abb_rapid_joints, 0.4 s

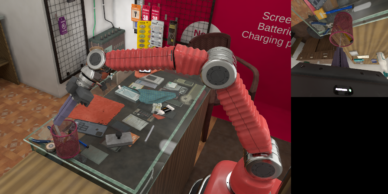R joints -13 28 74 39 53 -65, 721 297 161, 34 59 -74, -87 50 0, 2. Camera 124 761 772, 37 -73 -58, -88 -48 4
MoveAbsJ [-12.7,28.1,74.5,38.8,52.6,-64.6], vmax, fine, tool0;
g_MoveTo 1.6;

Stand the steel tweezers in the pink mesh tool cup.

MoveAbsJ [-12.5,28.7,79.2,41.5,48.7,-69.1], vmax, fine, tool0;
g_MoveTo 0.0;
